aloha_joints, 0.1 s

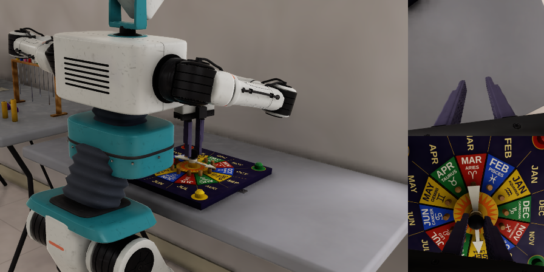R joints 75 15 -83 109 -103 97 16, 352 0 80, 1 0 -100, 97 -23 0, 31. L joints 112 83 -115 111 91 -87 -86, 377 429 113, -1 0 -100, -92 39 1, 40. Torso joints 293. Base. Camera -773 -906 573, 76 58 -29, 62 -79 4
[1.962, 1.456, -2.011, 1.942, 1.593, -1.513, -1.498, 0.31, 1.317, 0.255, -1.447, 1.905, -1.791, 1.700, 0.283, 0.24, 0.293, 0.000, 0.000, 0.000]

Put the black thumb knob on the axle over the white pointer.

[1.963, 1.456, -2.010, 1.943, 1.593, -1.514, -1.497, 0.31, 1.287, 0.250, -1.418, 1.902, -1.810, 1.731, 0.727, 0.00, 0.293, 0.000, 0.000, 0.000]
